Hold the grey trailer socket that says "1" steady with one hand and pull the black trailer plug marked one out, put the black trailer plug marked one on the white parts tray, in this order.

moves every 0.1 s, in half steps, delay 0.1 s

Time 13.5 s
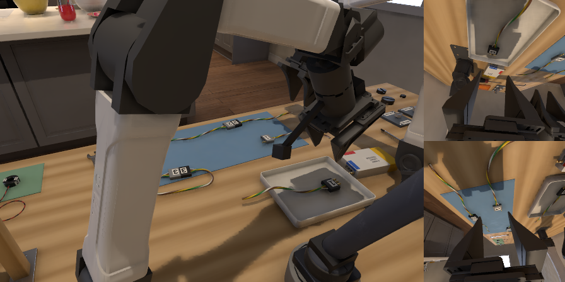C534 R559582419462590477543495410054 L554578361546586521458500591052

hold
hold
hold
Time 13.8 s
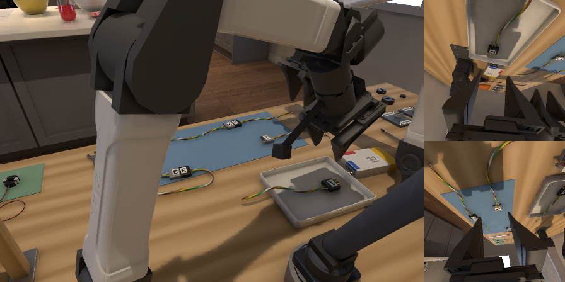C534 R559582419462590477543495410054 L554578361546586521458500591052

done
